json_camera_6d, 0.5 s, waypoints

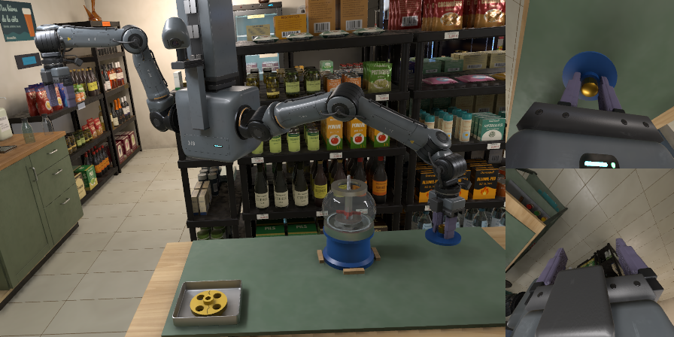R -672 -231 1395, 7 94 34, -85 -12 51, 94. L 580 191 1200, 8 94 34, 32 30 -90, 35. Base. Camera 716, -7 -94 -34
{"right": {"position": [-0.672, -0.231, 1.395], "rotation": [-0.519, 0.325, -0.791, -0.852, -0.119, 0.510], "gripper": 0.094}, "left": {"position": [0.580, 0.191, 1.200], "rotation": [0.944, -0.180, 0.276, 0.320, 0.296, -0.900], "gripper": 0.035}, "base": [0.000, 0.000, 0.000]}

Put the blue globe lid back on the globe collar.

{"right": {"position": [-0.672, -0.231, 1.395], "rotation": [-0.519, 0.325, -0.791, -0.852, -0.118, 0.511], "gripper": 0.094}, "left": {"position": [0.456, 0.046, 1.151], "rotation": [0.685, -0.301, 0.663, 0.725, 0.187, -0.663], "gripper": 0.024}, "base": [0.000, 0.000, 0.000]}
